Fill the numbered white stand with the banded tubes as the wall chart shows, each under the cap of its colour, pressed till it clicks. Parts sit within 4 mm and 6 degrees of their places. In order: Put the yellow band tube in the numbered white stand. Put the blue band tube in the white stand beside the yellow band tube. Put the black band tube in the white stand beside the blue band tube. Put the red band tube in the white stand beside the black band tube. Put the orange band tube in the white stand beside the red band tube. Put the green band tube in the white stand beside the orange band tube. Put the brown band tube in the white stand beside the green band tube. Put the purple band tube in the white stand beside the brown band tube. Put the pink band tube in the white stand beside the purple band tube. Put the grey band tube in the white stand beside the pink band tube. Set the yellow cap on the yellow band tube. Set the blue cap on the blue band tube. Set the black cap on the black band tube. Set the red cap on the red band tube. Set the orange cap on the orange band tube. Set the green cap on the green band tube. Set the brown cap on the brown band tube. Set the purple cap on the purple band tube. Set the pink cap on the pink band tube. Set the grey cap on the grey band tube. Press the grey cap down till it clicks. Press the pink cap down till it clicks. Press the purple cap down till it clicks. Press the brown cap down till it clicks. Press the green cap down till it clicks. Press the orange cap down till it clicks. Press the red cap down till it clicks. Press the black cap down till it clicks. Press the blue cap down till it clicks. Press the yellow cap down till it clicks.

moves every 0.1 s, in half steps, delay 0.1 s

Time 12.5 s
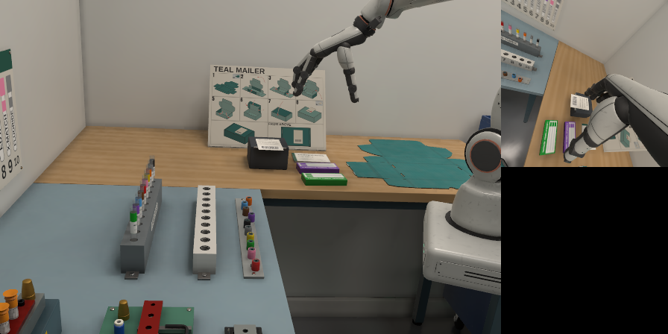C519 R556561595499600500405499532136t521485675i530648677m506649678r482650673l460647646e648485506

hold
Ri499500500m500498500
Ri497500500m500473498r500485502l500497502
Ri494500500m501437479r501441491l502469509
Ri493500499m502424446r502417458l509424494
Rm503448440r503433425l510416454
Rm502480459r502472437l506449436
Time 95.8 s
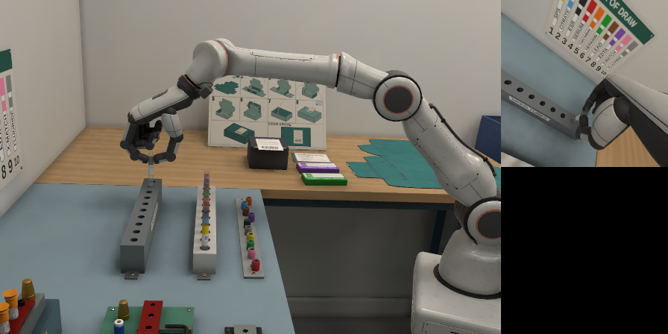C519 R445595527495600500400495492000t525550654i526580656m509562602r486557591l470556582e583546521

R534462513500500493500t501507498m500500496r500500496l501501496
R558488522501500487500i501494497m500500496r500501496
R579504527500500483500m500500496r500501496l500501497
R588510533502500482500m500500496r500501496l500501497
R583518529502500482500m500500496r500501496l500501497
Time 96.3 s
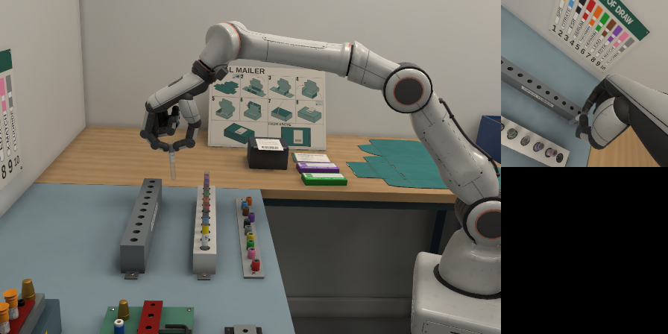C519 R459590532504600500400504492000t525551654i526580656m509562595r486558585l470557576e589542522

R569522524501500484500m500500496r500501496l500501497
R554524520501500487500
R541524515m500501497r499502498l500501498
R523516508
R510504503500500497500
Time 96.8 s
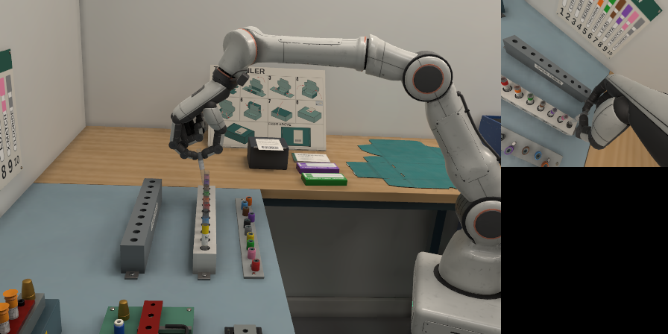C519 R474596537513599501401513493000t525551654i526580656m509563590r486560580l469559572e599535523

hold
hold
hold
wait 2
R504500502
R502504503
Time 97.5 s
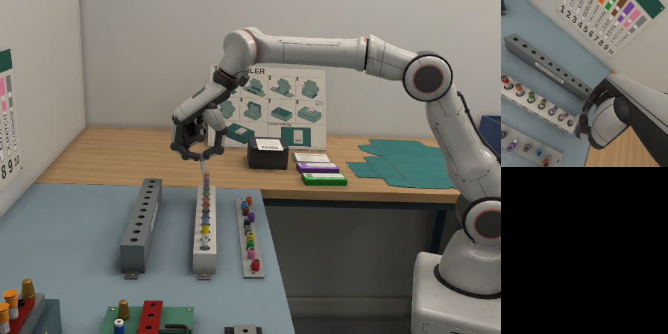C519 R475596538514599501401514493000t525551654i526580656m509563589r486560580l469559572e599535523

R502506503
R502506503
R503504500
hold
R500502500
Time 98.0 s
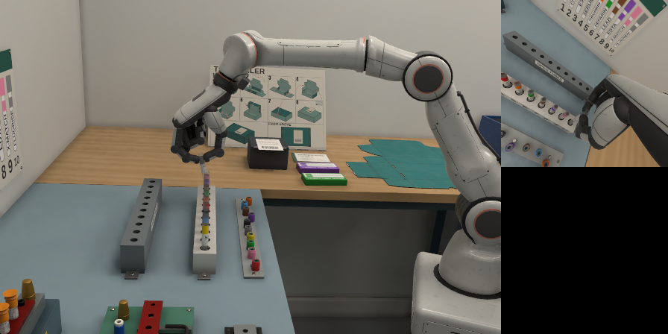C519 R475598538514599501401514493000t525551654i526580656m509563589r486560580l469559572e599535523

hold
R501504502
R506502501501500504500
R511504502499500508500
R516502501498500514500
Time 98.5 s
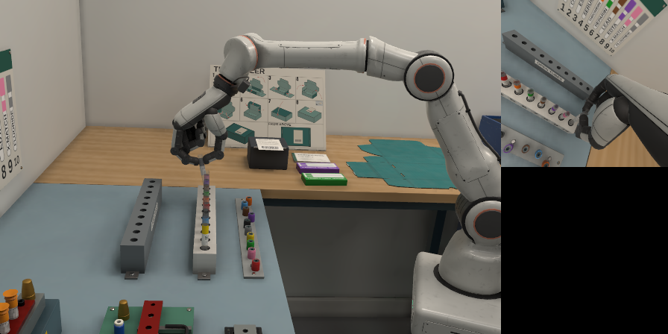C519 R475599538512599501401512493000t525551654i526580656m509563589r486560580l469559572e599535523

R516502501499500516500
R516502501500500517500
R516506501499500516500
R514508499498500514500
R510508500498500511500
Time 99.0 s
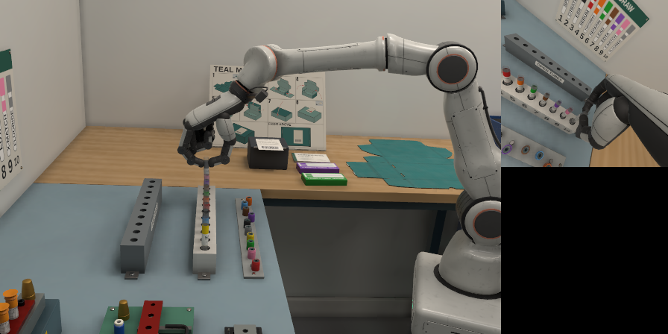C519 R478601538498600500400498493000t525551654i526580656m509563589r486560580l469559572e610529521

R508508501500500507500
R507510503501500504500
R504508502
R503508500
R502508499
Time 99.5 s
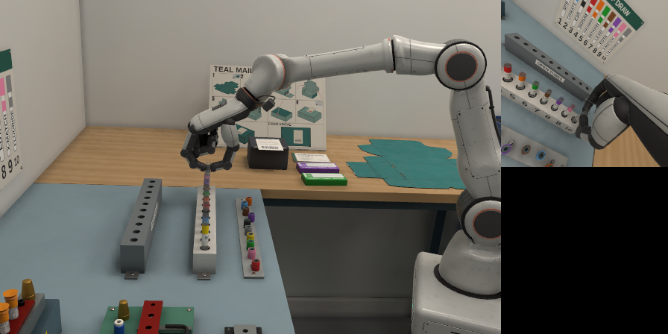C519 R478604538493600500400493493000t525551654i526580656m509563589r486560580l469559572e614527520

R503510498t500504498i501496498
R503510500t500501500i500499500
R503506500t500499500i500501500
R503502500t500498500i500501500
Ri500502499
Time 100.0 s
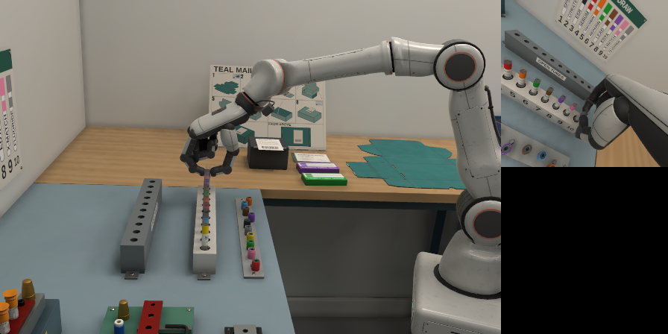C519 R478606538493600500400493493001t525550654i526581657m509563589r486560580l469559572e614528521

Rt500497500i499502500
Rt500493500i499508500m500499505r500499502l501498503
Rt500495500m500498509r500499505l500498505
R503482500m500498510r501496507l501498508
R503460500m500500509r500498509l501498507
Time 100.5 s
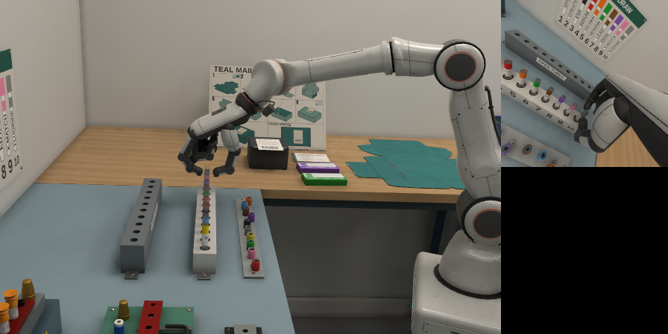C519 R478606538494600500400494493011t524543654i525589656m509561596r486559584l469557576e614528521

R505440496m500501507l500500504
R507432490m500500503r500501505l500500502
R521448468m500500502r500500503l501500502
R537476439l501500502
R548500416m500501502l501500502
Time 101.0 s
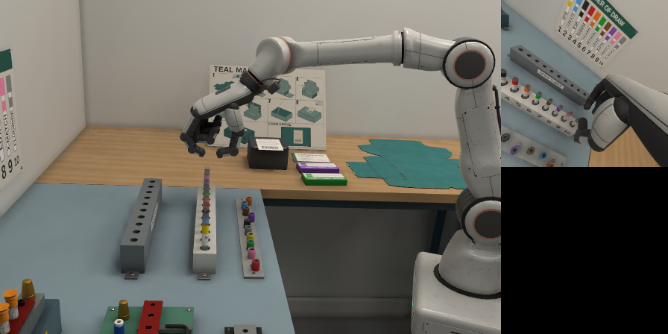C519 R481593533493600499401493493011t524543654i525590657m509561604r486557593l469556583e618526519

R553506410500500500500l500499501
R555508406
R555506406498500501500
R554508407
R555508409
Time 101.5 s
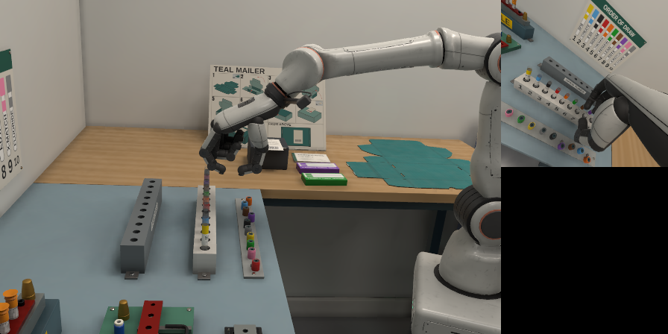C519 R495595508492600500401492493012t524543654i525590657m509562606r486557593l469555584e634522513

R550522415
R543538427500498500500
R530562449
R517576473
R506576491
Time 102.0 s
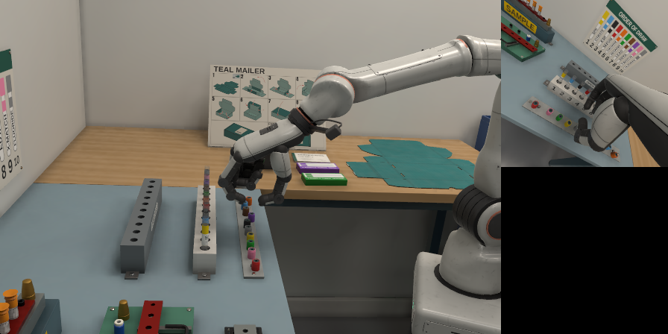C519 R506605489491600500401492493012t524543654i525590657m509562606r486557593l469555584e644522513

R502560499
R501536502
hold
hold
hold
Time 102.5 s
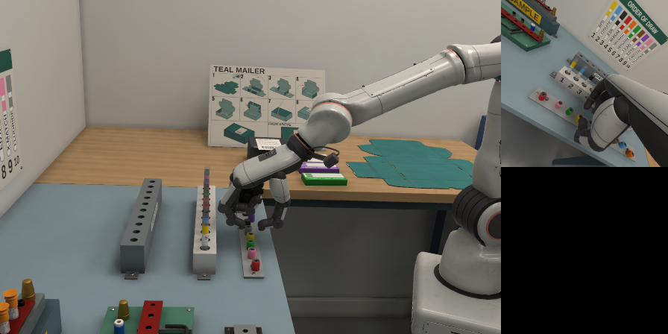C519 R506617488492600500401492493012t524543654i525590657m509562606r486557593l469555584e641522512

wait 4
R500500503
hold
hold
hold
R502508503
R501520504
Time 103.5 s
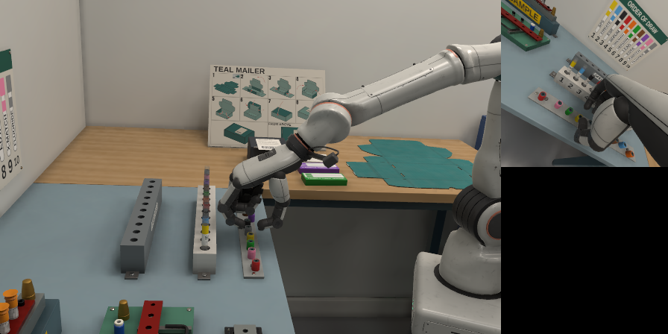C519 R506617489492600500401492493012t524543654i525590657m509562606r486557593l469555584e640522512

R501526504
R502524503t500503500i500497500
R501522502t500505500i500495500
R501518502
R501510502t500503500i501495500
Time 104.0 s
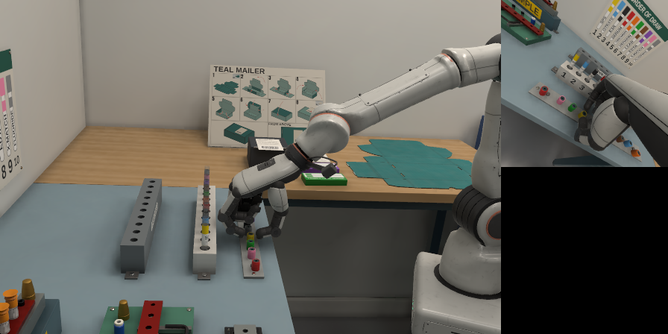C519 R506623489492600500401492493008t525546654i525587657m509562606r486557593l469555584e638522512

Ri501495500
Rt500502500i501495500
Rt500499500i500499499
Rt500502499i500497498m500500497r500501498l501501498
R503496500t501505497i501495496m500499495r500500496l501501496
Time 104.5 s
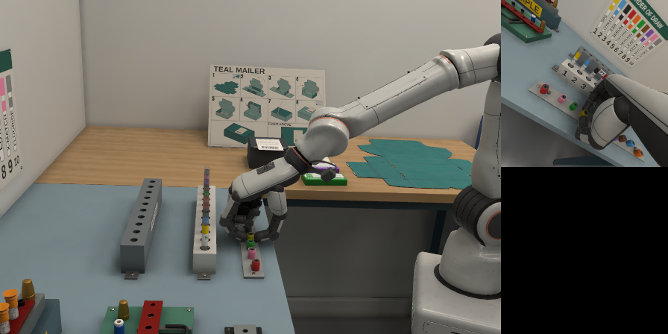C519 R506625489492600500401492493003t524548655i526582657m509562606r486557593l469555584e637522512

R503478500t501506497i501494497r500500496
R501452502499500498500t501507497i501493497m500500495r500500496l501501496
R500422500499500496500i501494498m500500495r500500496l501501497
R499402498501500494500m500500496r500501496l501501497
R492394489501500494500m500500496r500501496l500501497
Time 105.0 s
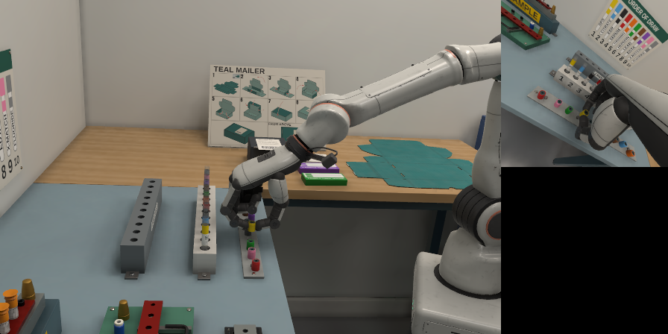C519 R506615489493600499400493493001t525549654i526581656m509562598r486557587l470557578e640522512

R481400477500500493500m500500496r500501496l500501497
R460428455501500484500m500500496r499501496l500501497
R443454435502500476500m500501496l500501497
R435480424503500473500r499502498
R434490422501500477500
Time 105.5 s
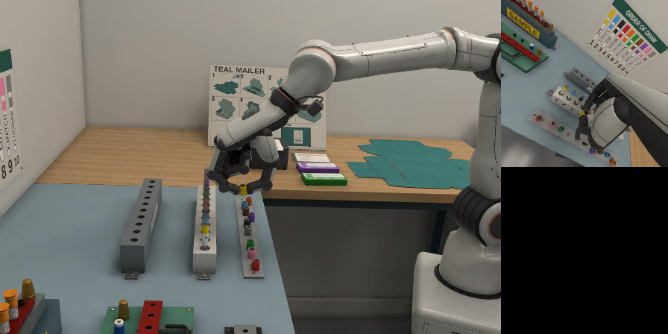C519 R499593480505600500400505493001t525549653i526581656m509562591r486558581l469559574e629523509

R439498428500500480500m500501499r500502499l500500499
R446504438500500483500
R461518459499500488500
R477530482498500494500
R493524497
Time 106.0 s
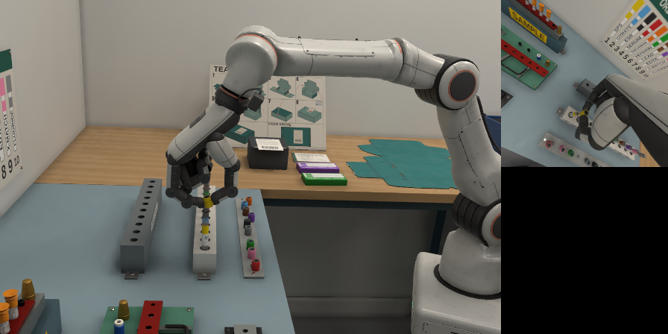C519 R485594462524597502403524493002t525549653i526581656m509564589r486560580l469559572e600535499

R501510502498500501500
hold
hold
hold
hold
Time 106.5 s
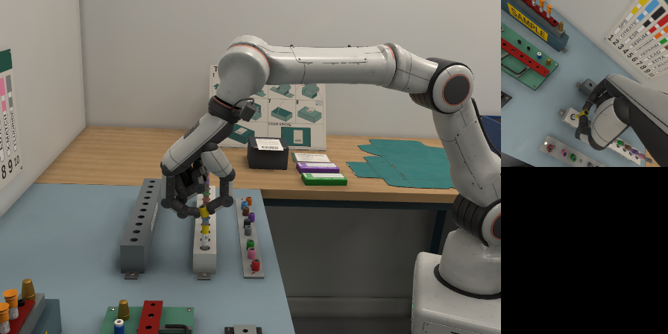C519 R484598462524597502403525493002t525549653i526581656m509564589r486560580l469559572e598536499

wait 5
R503496500
hold
hold
hold
R502502503500500497500
R501506504499500496500
R499508506499500496500
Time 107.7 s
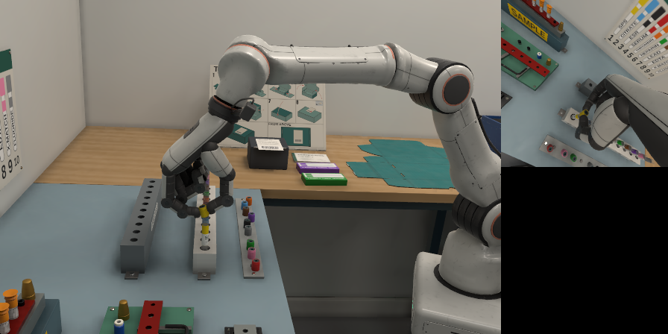C519 R484598462525597502404525493002t525549653i526581656m509564589r486560580l469559572e598536499

R501504504
R504502502
R506502501
R508500501
hold
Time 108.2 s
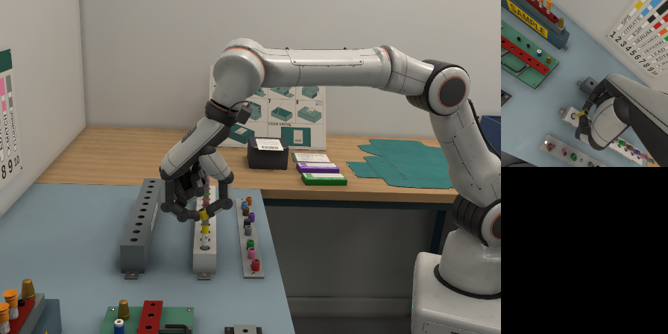C519 R484600462527596502404527493002t525549653i526581656m509564589r486560580l469559572e596537499

R507496503499500506500
R508498501500500517500
R513498501499500526500
R512500499497500530500
R507502500498500528500
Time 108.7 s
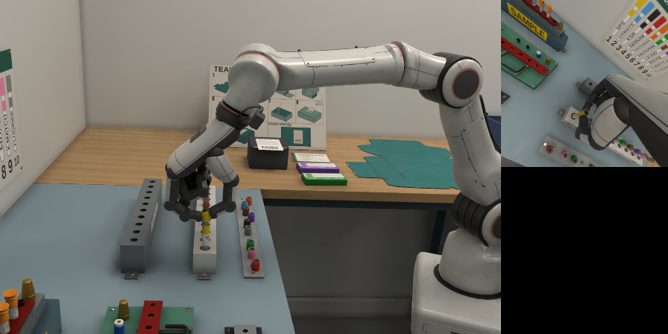C519 R485600462517598501402517493002t525549653i526581656m509564589r486560580l469559572e605532500

R507502500497500527500
R507500500496500522500
R506498501499500513500
hold
hold
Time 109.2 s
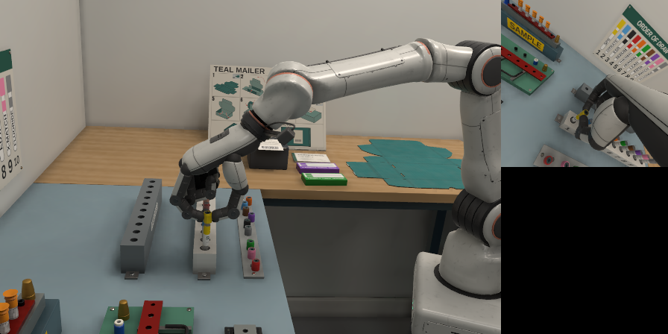C519 R485601462497600499400497493002t525549653i526581656m509564589r486560580l469559572e617527503

hold
hold
R501500502t500504499i500496499
Rt500501500i500499500
Rt500499500i500501500
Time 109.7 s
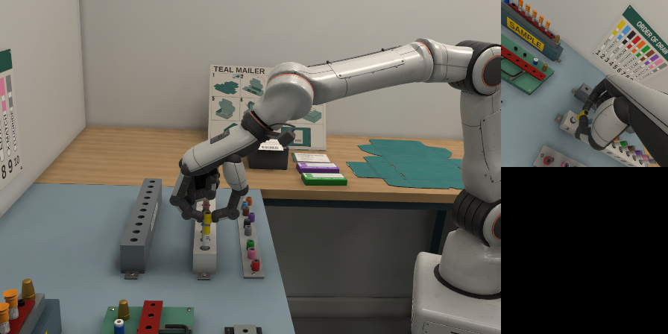C519 R485601462497600499400497493002t525549654i526581656m509564589r486560580l469559572e617527503

Rt500498500i500502500
Rt500498499i500502499
R504496502t500497500i500502500
R504476502t500496500i499506500m500499505r500499502l501498503
R504456505t500497501m500498509r500496505l500498505
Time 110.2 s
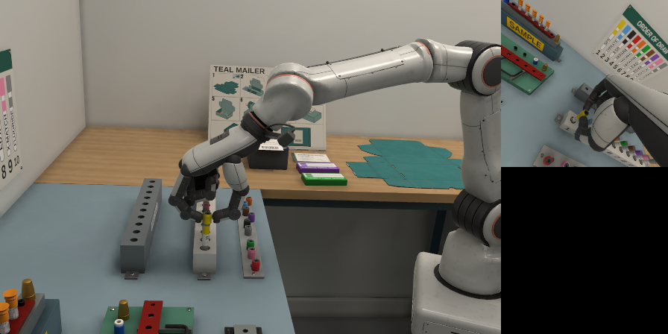C519 R485601462497600499400497493007t524546653i526584656m509564589r486560580l469559572e617527503

R508452521t500499501m500498510r500498508l501496506
R514464544498500501500m499500509l501498507
R520480572m499500506r500500503l501500505
R525496593r500500503l501501504
R529508605500500500500m500500502r500500503l501500503
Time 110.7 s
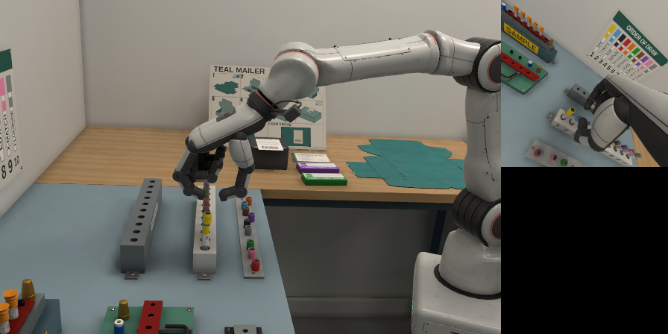C519 R487592471496600499400496493011t524544655i525590656m509561603r486558588l469555581e622525507

R530508604501500502500r500500503
R530506604r500500503
R529506605501500502500m500501501l500500501
R528506603
R529506605
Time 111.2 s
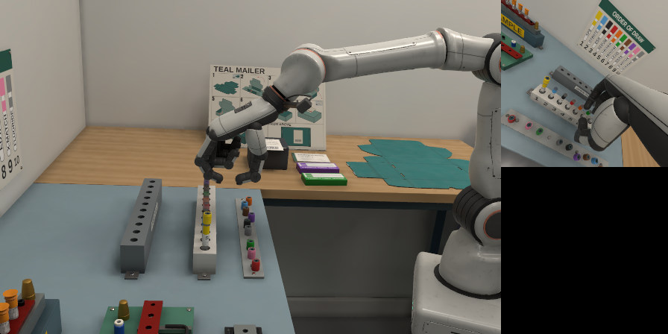C519 R494595498494600499400494492011t524544655i525590656m509561605r486557593l470555584e633523512

R529506605
R528512601501500502500
R524526588
R521546571
R513568545
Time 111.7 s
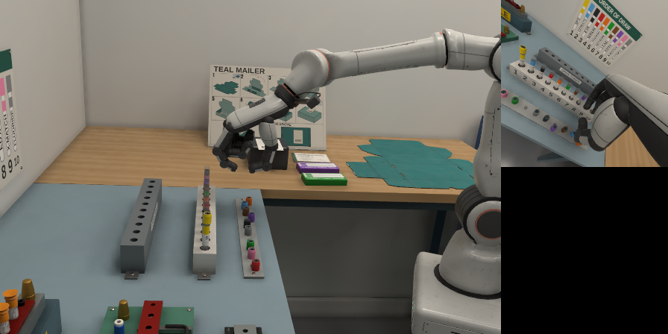C519 R501598525492600498401492492011t524544655i525590656m509562605r486558593l470555585e638522514

R508578521
R504570505
R503552500
R502528499
hold
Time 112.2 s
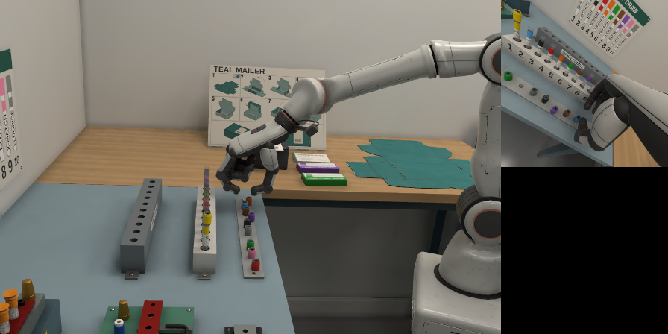C519 R502616532493600499401493492011t524544655i525590656m509562605r486558593l470555585e635522515

hold
R501498502
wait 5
R502498499
hold
hold
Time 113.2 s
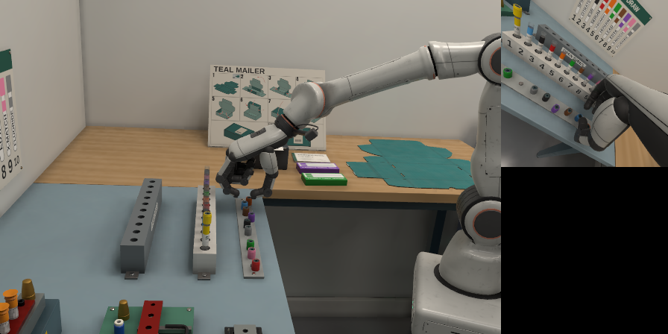C519 R502617532493600499401493492011t524544655i525590656m509562605r486558593l470555585e634523515

R500500500
hold
R501502502
R503514500
R504528502t500503500i500497500
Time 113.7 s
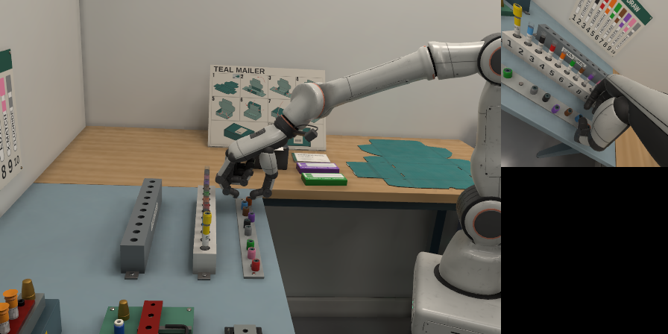C519 R502618532492600499401492492011t524544655i525590656m509562605r486558593l470555585e634523515

R501532502t500505500i501495500
R501528502
R503516500t500503500i501495500
Rt500502500i500495500
Rt500502500i500495500
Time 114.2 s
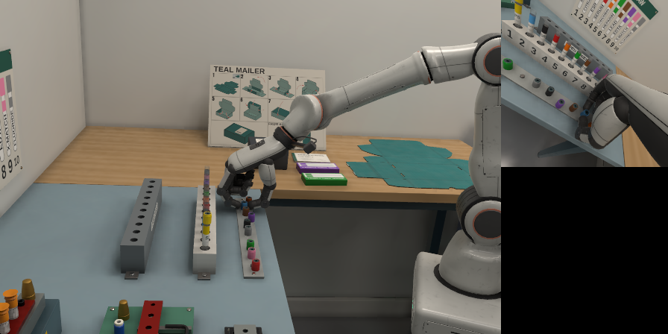C519 R502625532493600499401493492003t524549655i526584657m509562605r486558593l470555585e631523516

Rt500500499i500499499
Rt500503497i500497497m500500497r500500497l501501497
R500496500t501506496i501494496m500499495r500500496l501501496
R500480500m500500495r500500496
R501456502t500506498i501494498m500500495r500500496l501501496
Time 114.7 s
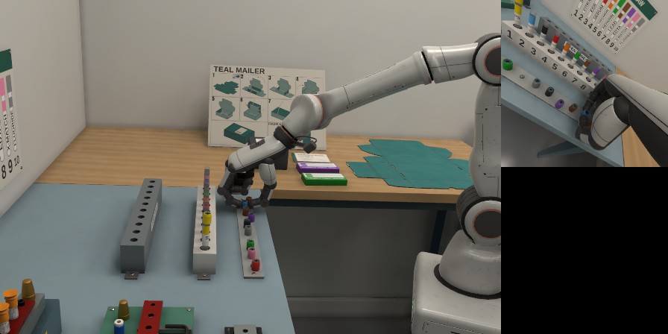C519 R502624532493600499401493492001t525550653i526582656m509561601r486558590l470556582e632523516

R503428500500500497500i501494498m500500496r500500496
R502408499501500494500m500500496r500501496l500501497
R496398491501500494500t501507498i501493497m500500496r500501496l500501497
R492402479500500493500m500500496r499501496l500501497
R485424452500500490500m500500496r499501496l500501497
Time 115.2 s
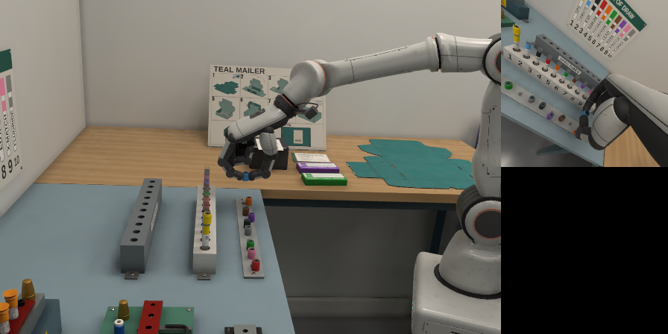C519 R502602530495600500400495492001t524550654i526582656m509562594r486558584l470558576e636522514

R476450426501500487500
R471476408501500484500m500501497r500502498l500501497
R469488402501500487500
R469496402499500488500m500502498r500502498
R469496402499500488500
